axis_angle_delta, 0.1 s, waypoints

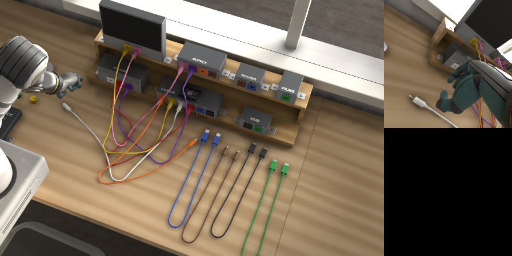R 433 -10 863, 8 8 -99, 90 -44 4, 12, tips 14 23 90, 14 57 91, 5 37 62. Base. Camera -362 -688 2160, 53 19 -83, 39 -92 4

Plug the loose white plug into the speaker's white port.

position: -1.0 0.8 -3.9; rotation: 0.10 0.37 0.93 6.0; gripper: 1.3; thumb: 0.0 0.0 0.0; index: 0.0 0.0 0.0; middle: 0.0 0.0 0.0
base: 0.0 0.0 0.0
